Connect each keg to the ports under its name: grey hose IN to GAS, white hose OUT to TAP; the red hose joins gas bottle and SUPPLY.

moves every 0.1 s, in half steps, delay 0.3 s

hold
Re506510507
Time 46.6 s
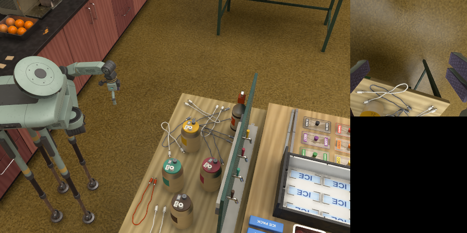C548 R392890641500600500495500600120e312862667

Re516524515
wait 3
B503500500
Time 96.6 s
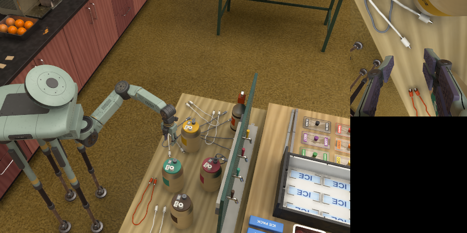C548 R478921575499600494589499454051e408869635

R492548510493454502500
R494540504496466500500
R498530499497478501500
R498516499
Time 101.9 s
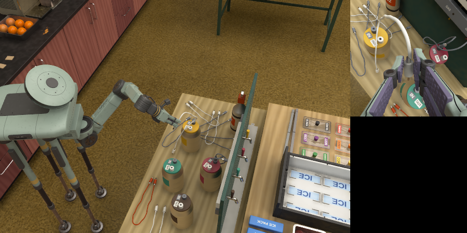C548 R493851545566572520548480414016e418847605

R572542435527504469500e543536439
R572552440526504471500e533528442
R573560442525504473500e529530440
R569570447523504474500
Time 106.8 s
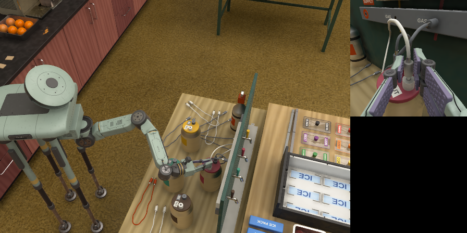C548 R533891511593515533534500406016e440871573

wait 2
R504504501
R502498501
R502488501
R500480500
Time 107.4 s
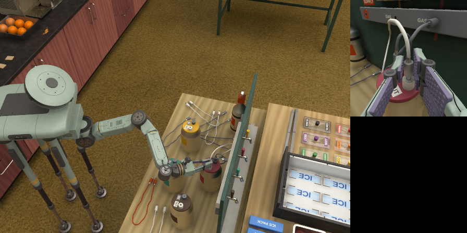C548 R533891511593514533534500406016e440871573

R500472500
R498480499
R498488499
R498492499
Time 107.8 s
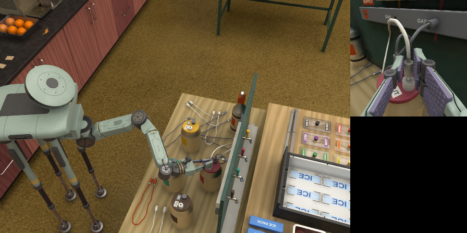C548 R533889511593515533534500406016e439870573

R500494500
hold
R500500500
hold
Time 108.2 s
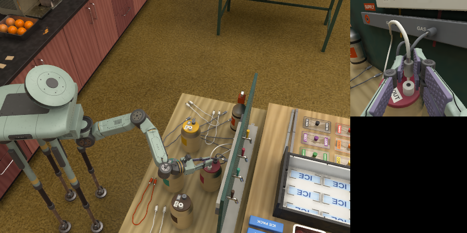C548 R532886511593515533534500406016e439869573

hold
R500506500
R500510500
R500516500
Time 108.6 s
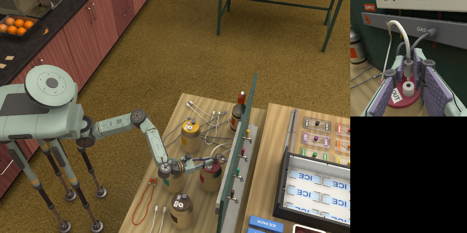C548 R532886511593515533534500406016e439869573

R500518500
R500518500
R500516500
R500512500
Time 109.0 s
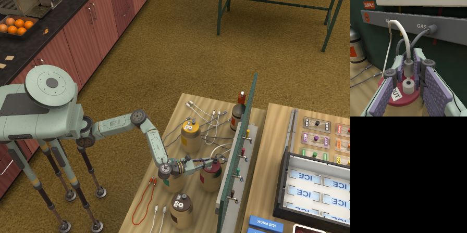C548 R532889511593515533534500406016e439870573

R500508500
hold
R500506500
hold
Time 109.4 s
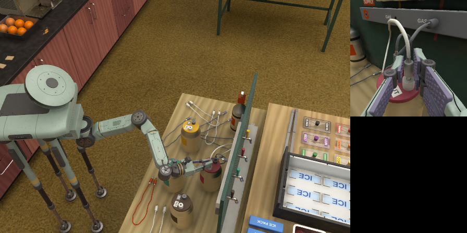C548 R533891511593514533534500406016e440872573

hold
R500510500
R500516500499500504500
R502522501500500506500
R504528501499500508500
R504530501498500510500
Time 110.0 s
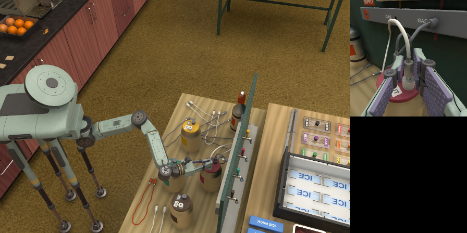C548 R532891511593514533534499406016e440872573

R504534501
R504538501498500510500
R504538501
R504538501
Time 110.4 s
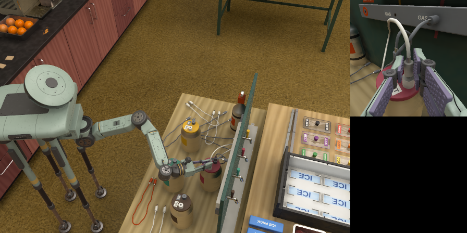C548 R533893511593516533533499406016e440873573

hold
hold
hold
R506540502499500513500
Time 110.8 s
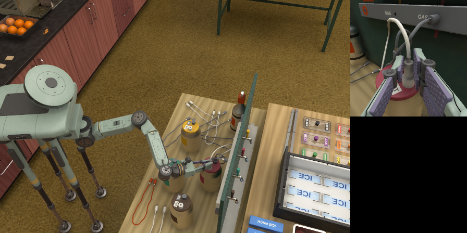C548 R533893511593516533533499406016e440873573

R506544502
R506546502497498514500
R507548503
hold
hold
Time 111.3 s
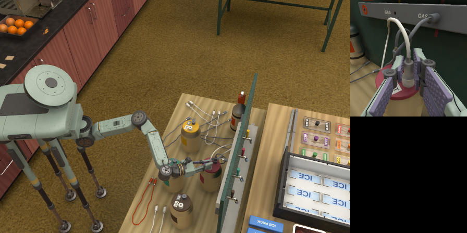C548 R533894511593516533533499406016e440874573

hold
R502520501502500505500
R498500499505500498500e496486499
R498496499
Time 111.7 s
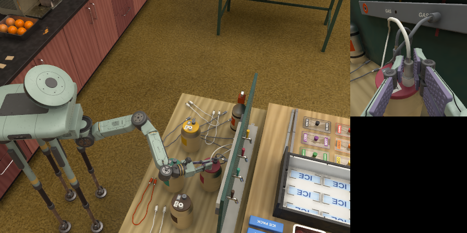C548 R533894511593517533534498406016e440874573

hold
hold
R498498499501500498518
R498500499
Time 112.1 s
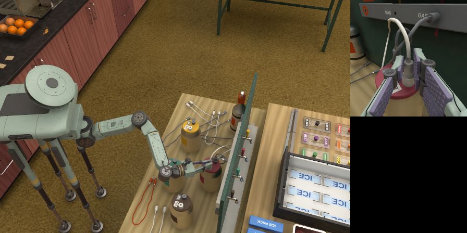C548 R533894511593515534534500406016e440872572

R498502499500500500500
R498504499
R493500497
R485496494
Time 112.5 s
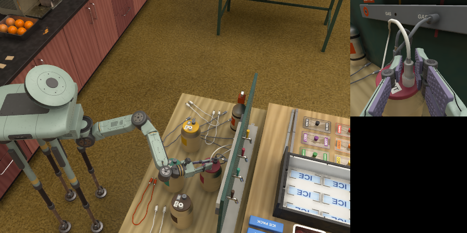C548 R532894511593514534534500406029e440872572

R478494491
R473492492
R477492493
R483494494
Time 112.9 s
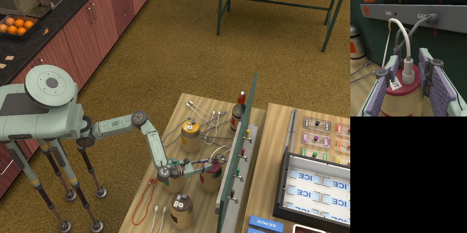C548 R529893510593515533534500406034e440871572

R491498496
hold
hold
hold
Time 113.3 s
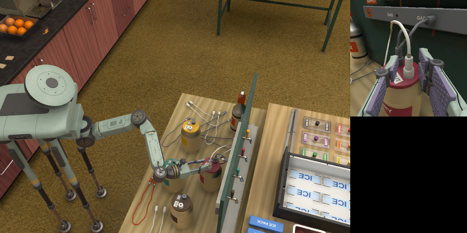C548 R525892509593515534534500406034e439870572

hold
hold
R501502498
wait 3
R477490493499502502500
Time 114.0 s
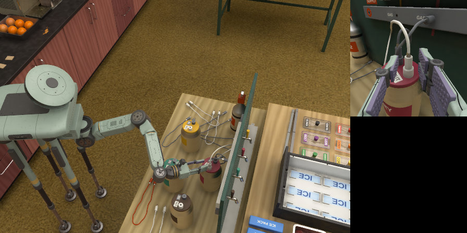C548 R525892508593515534534500406034e439870572

R451480483499506504500
R423468477498510499500
R408462478500514496500
R400456487500518489500
R399452500500522483503e473454549
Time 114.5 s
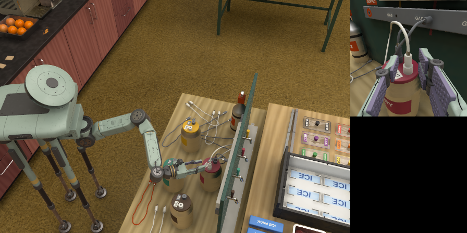C548 R518889506594516530531499405034e438867574

R407446520500524483500e464450566
R415440538499522485500e467474586
R427438556497520490500e467498603
R439438571499518497500e456506614
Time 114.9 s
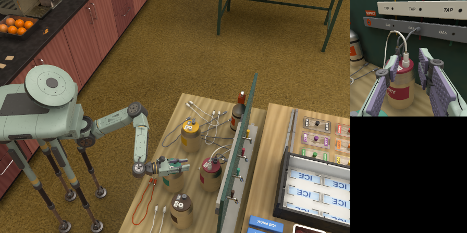C548 R496879504599507515515497401037e432857586

R446442584500514504500e456530620
R452452593501510513500e451540618
R460468600501508524500
R462484599503506531500
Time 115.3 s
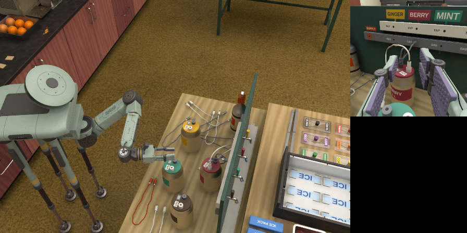C548 R481866517600502500500496400037e424859610

R466510594505504538500
R472532584505502543500e443524564
R479548567503500542500e452516546
R483552549504500536500
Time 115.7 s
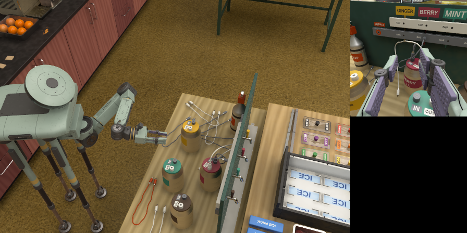C548 R471861537597522494494497400037e411868631

R490546532503500527500
R494534521501498520500
R496518509500498511500
R499506502
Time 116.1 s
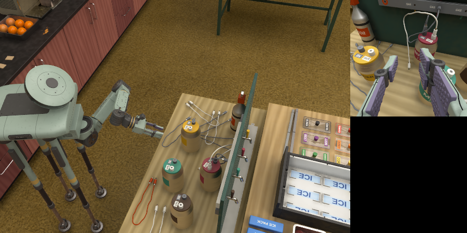C548 R467871551587549494494499400037e403872639

hold
hold
B501500500
B507498500
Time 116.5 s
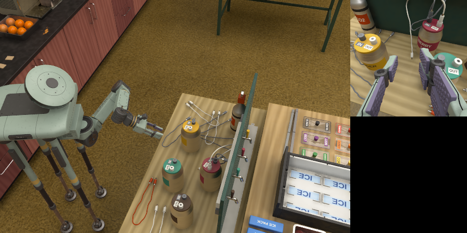C548 R466874552584554495495498400037e403873640

B518494500
B532490500
B543487500
B550485500
B555483500
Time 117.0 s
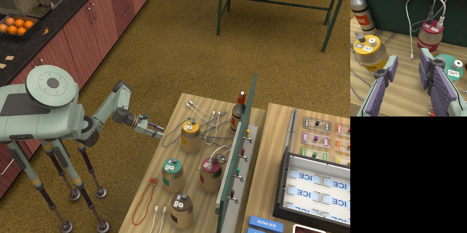C548 R471874551584554495495498400037e411873638

B559482499
B558483499
B554484500
B547485500
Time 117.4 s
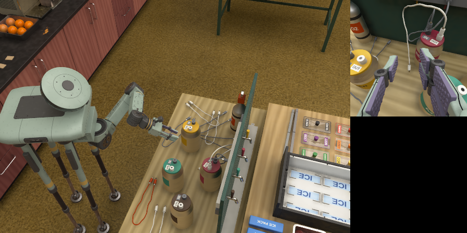C548 R494874545584554495495498400037e435873631

B538488500
B527492500
B515496500
hold
